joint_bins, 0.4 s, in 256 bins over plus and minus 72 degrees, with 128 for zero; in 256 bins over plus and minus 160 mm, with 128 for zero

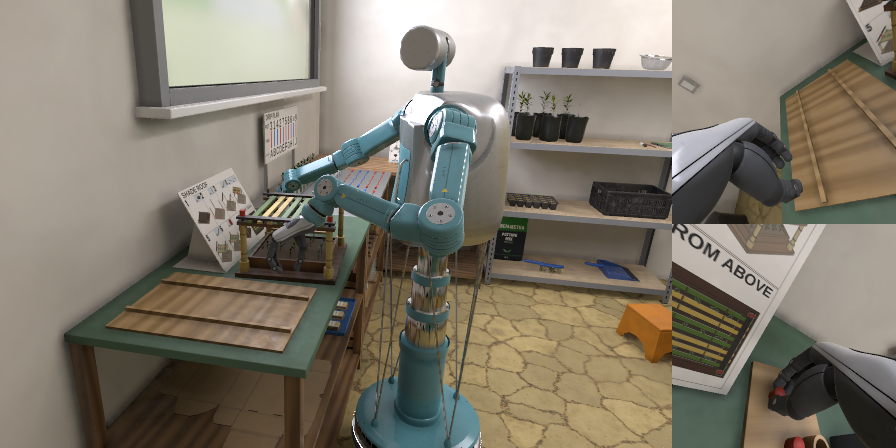R joints 50 34 -56 36 31 -39 56, 585 -483 830, 1 0 -100, 79 -62 1, 11, tips 16 35 125, 22 62 126, 4 59 125. L joints 16 56 -25 121 29 -75 50, 441 330 982, 0 0 -100, -99 -17 0, 28, tips 15 -25 124, 21 -68 125, 4 -68 125. Torso joints 415. Base. Camera 342 1407 1456, -2 -95 -32, -100 1 3

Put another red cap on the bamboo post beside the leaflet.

128 129 128 131 128 126 129 0 128 129 127 128 128 128 128 128 128 128 128 128 128 128 128 128 74 128 128 128 128 128 128 128 128 128 128 128 128 128
